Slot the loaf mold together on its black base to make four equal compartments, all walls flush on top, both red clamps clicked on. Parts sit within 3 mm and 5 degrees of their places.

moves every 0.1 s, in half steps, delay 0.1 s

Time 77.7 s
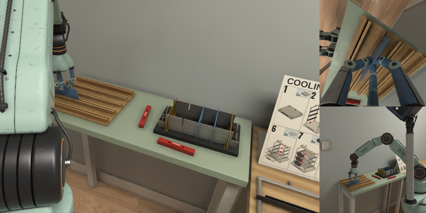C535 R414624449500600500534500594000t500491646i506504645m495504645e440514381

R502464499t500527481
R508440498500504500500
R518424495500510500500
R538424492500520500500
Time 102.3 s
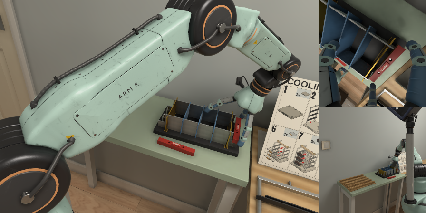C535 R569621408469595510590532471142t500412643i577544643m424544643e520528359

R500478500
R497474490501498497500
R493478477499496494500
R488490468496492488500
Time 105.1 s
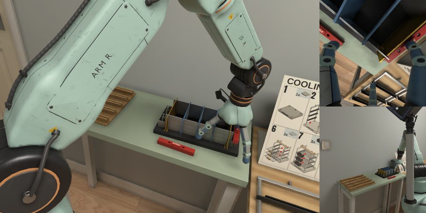C535 R562621388501600502600499492142t500411643i571541646m424544643e502504352

R469458496496476502500i504502498m498501499
R464474496498468501500i507504496
R461486495498466501500t500499499i508504496m499500499
R459490494498464501500t500499499i505503497
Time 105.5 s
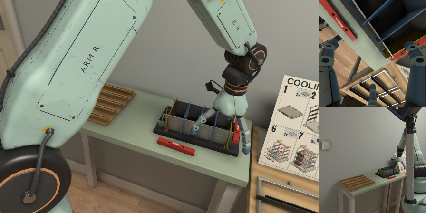C535 R554614386501600500599499514142t500410642i576544643m422545642e495499349

R459494494498464501500
R459496494499464503500
R459498494499466503500
R457498495500466500500
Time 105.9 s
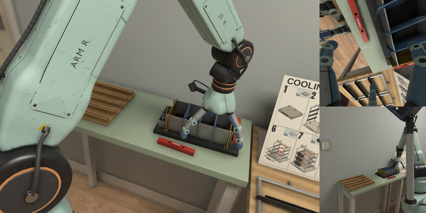C535 R545613385500600500592500540142t500409641i579545642m422545641e489495347

R457500495500466500500
R457502495500464500500
R459504494498464501500
R459504494498464501500
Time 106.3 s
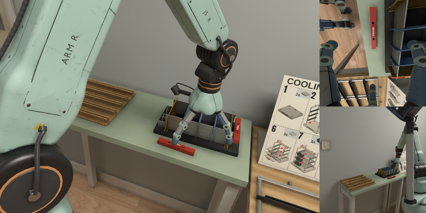C535 R535613384501600500577500563142t500409641i579545641m421545641e484492345

R458508492501464502500
R461512493501466502500
R461516495500466500500
R464522496500464500500
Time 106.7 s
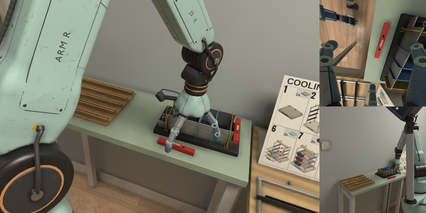C535 R526616382500600500557500582142t500409641i579545641m421545641e480490344

R469532496498466501500
R471542497498470501500
R481544498500482500500
R490540498
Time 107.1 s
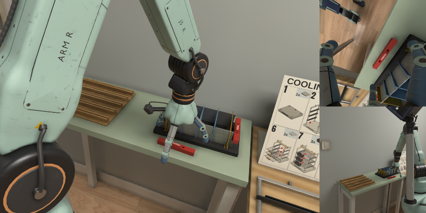C535 R520624382500600500539500592142t500409641i579545641m421545641e481492347

R497524499500498500500
hold
hold
R498516501
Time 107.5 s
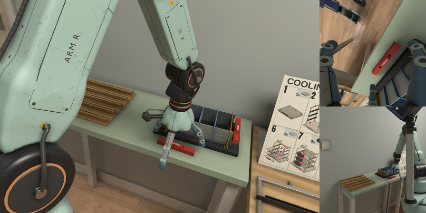C535 R520627382500600500538500593142t500409641i579545641m421545641e483493349

R496532502
R499534503
R500530500t500507505i495497504m505498504
R500520500502502499500t500513505i490494505m510495505
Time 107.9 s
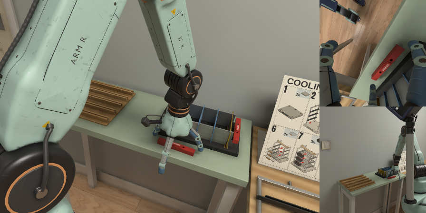C535 R520634382500600499538501593142t500411642i578545642m422545642e486497353

R498508501t500513504i489494504m511494504
R500502500i490494502m510494502
Rt500502500i498499501m502499501
hold
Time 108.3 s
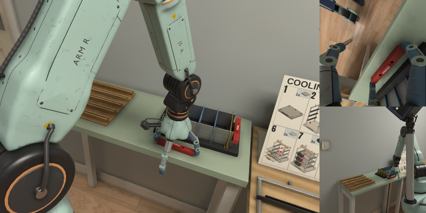C535 R520635382500600500539500592142t500423646i571539645m429539645e487497353

Rt500502500
Rt500503500
Rt500501501i496499502m504498502
Rt500502501i491496503m509496503
Rt500505502i486493504m514493504
Rt500507502i484492504m516492504
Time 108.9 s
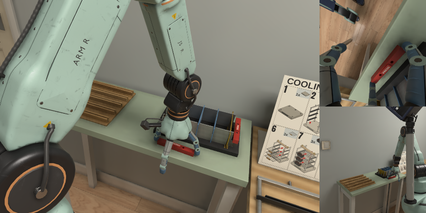C535 R520635382500600500539500592140t500426647i570539646m430539646e487497353

hold
Rt500503501i485495504m515495504
R500488500
R498472501500504500500t500501500
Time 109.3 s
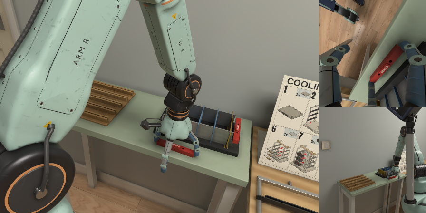C535 R520635382500600500539500592133t500432649i570535647m430535647e486496353

R499456503500514500500
R497450504500524500500
R497450508502530499500
R497454511503532501500
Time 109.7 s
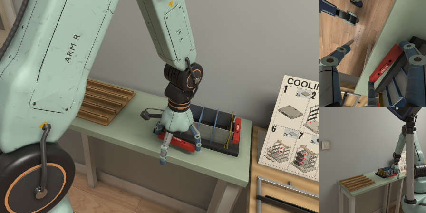C535 R519625383501600501550499586132t500433649i569534647m430535647e480492347

R495458516503534501500
R494462519500534500500
R491466527500532500500
R490470532502532499500
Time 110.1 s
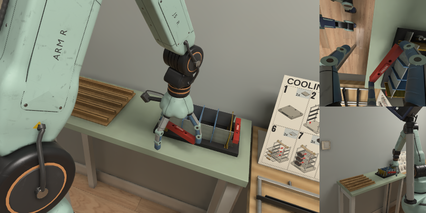C535 R518616386501600501571498571132t500433649i569534647m430535647e476489344

R489476535502534499500
R486486539502534499500
R485494541502532499500
R486496543502534499500
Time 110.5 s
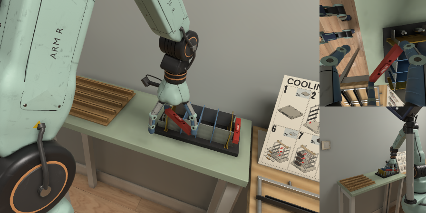C535 R515612394503600502586497551132t500433649i569534647m430535647e474489345

R486498543502534499500
R486500543502532499500
R486500543501534497500
R486500543499534498500
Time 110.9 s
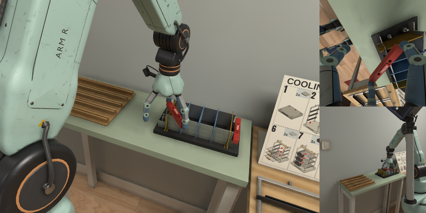C535 R512612404504600501596496527132t500433649i569534647m430535647e474491350

R484500544502532499500
R485500541502532499500
R485500541502534499500
R486500543502534499500
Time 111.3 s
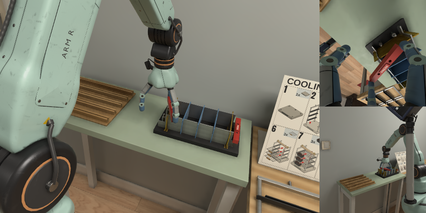C535 R509612413506600500600494501132t500433649i569534647m430535647e474494355

R486502543499532498500
R486504543499532498500
R487508545502528499500
R490512546502522499500
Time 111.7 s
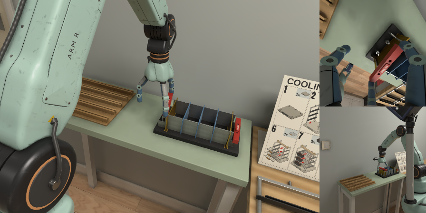C535 R506612423507600498597493477132t500433649i569534647m430535647e475498361

R493518535500514500500
R500526522
R506528508
R509526500502500499500
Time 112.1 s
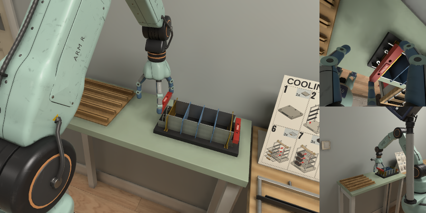C535 R505617429506600497595493468132t500433649i569534647m430535647e476502367

R506518499
R502508499
hold
hold
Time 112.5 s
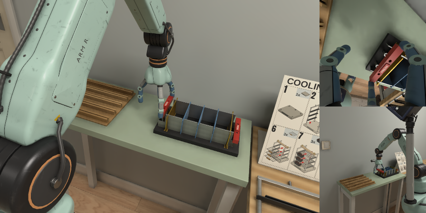C535 R506620429507600498595493468132t500433649i569534647m430535647e477503368

hold
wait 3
R504502498498500501500
R504504495497502504500
R503506496
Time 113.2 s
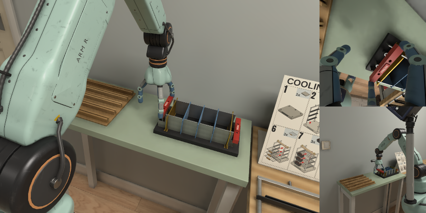C535 R507620429506600497595493468132t500433649i569534647m430535647e477504368

R502506499
R500506500
R500506500
R500510500
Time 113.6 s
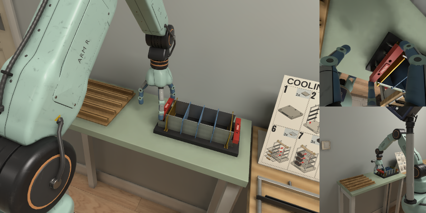C535 R507622429505600497594494468132t500433649i569534647m430535647e478504369

R500512500
R500512500
R500510500
R500508500
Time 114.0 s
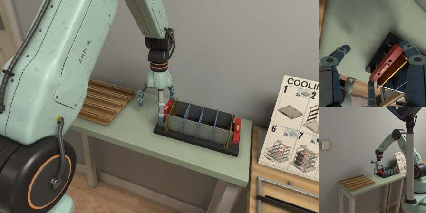C535 R507624429505600497594494468132t500433649i569534647m430535647e478505370

hold
hold
hold
R500500500i486496504m514495504
Rt500497500i488497504m512497504
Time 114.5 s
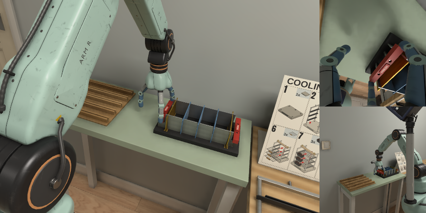C535 R507625429505600497594494468132t500433649i570534647m430534647e478505370

Rt500489498i497502501m503502501
R495500503t500482495i505507497m495507497
R490500503t500483494i507508496m493508496
R493500504i507508496m493508496
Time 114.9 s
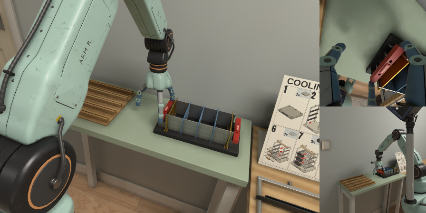C535 R506625429505600497594494468142t500416645i573540645m427539645e478505370

Ri503505498m497505498
R500500500
Ri499500500
R500498500
R496486502
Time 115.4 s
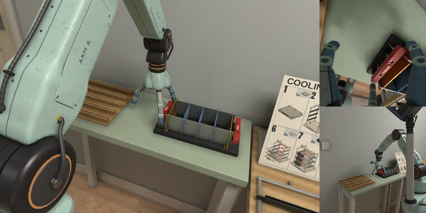C535 R506625429505600497594494468142t500412643i576544643m424544643e478505370

R494474501
R489468488
R484472472501500502500
R481484454502500504500
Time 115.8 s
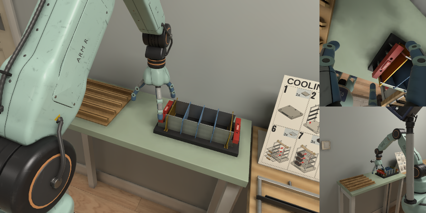C535 R504619427505600497594494468142t500412643i576544643m424544643e475501366

R480496438503500505500
R482504438504498507500
R483508441503498505500
R489516461
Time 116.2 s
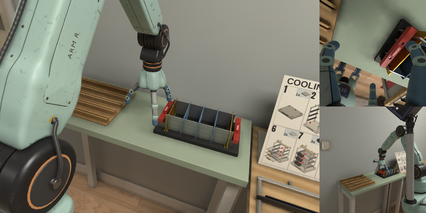C535 R499619415501600500595499469142t500412643i576544643m424544643e473495357

R494520483499500503500
R497522495
R499518498500500500500
R499516498
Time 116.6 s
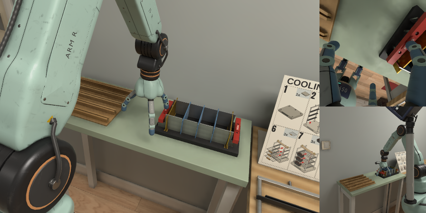C535 R498622411500600500595500468142t500412643i577544642m424544643e474495358

R500520500
R500520500
R500522500i496498503
R500520500
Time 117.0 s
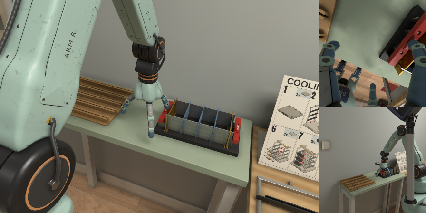C535 R498624411503600503595498469142t500412643i579546641m424544643e473495358

Ri495497504
R504516503i493496505
hold
Ri492496505
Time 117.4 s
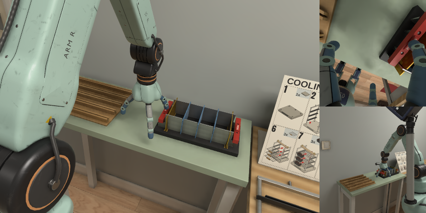C535 R497624411504600504595497468142t500412643i579546641m424544643e473495358

R503504501i492495505
R503486501i492495505
R502458499i492495505
R498432496
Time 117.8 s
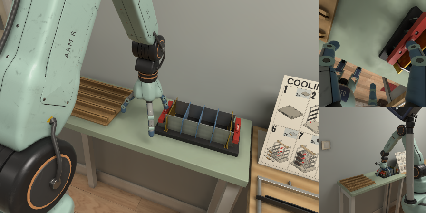C535 R498620411502600501595499469142t500412643i573542646m424544643e473494355

R495416485i501501499
R492418471i505503497
R486428455
R481444445
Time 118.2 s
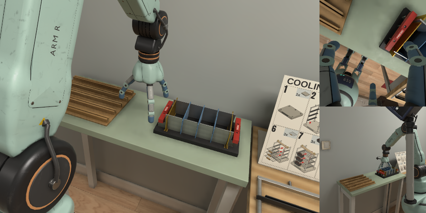C535 R496603405500600501595500468142t500412643i575543644m424544643e467486342

R482462451
R489474465
R495488482
R499496494
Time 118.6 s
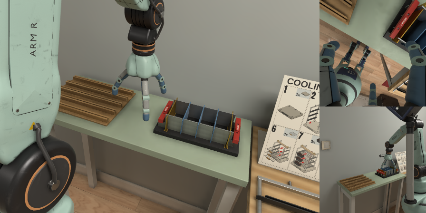C535 R493597396500600501595500469142t500412643i576544644m424544643e463483333

hold
hold
hold
hold
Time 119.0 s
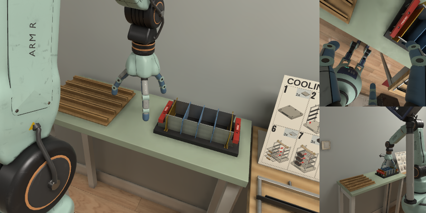C535 R493596396500600500595500468142t500412643i576544644m424544643e463483333

hold
hold
hold
hold
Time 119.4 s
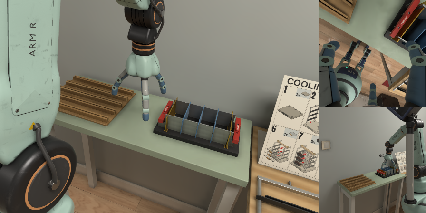C535 R493596396500600500595500468142t500412643i576544644m424544643e463483333

done
